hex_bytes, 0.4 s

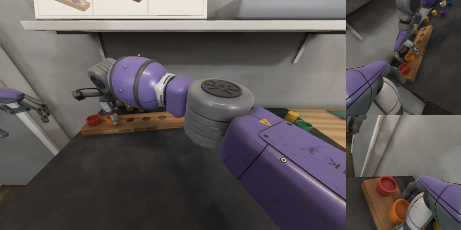R -254 285 388, 0 100 0, -64 0 77, 65, tips 15 7 124, 24 86 126, 7 87 126, -10 40 66. L -424 212 254, 0 100 -1, -58 -1 -81, 67, tips 15 -6 125, 24 -87 125, 6 -88 125, -10 -40 66. Base. Head 0 35. Camera 334, 0 57 82, 100 0 0

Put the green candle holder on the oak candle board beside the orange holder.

6AF6AC64F8097F78B74E17FE7F48008008008007FF80D8008008008008008008008008008004D9800800800800800800800800800800800800800800800800800
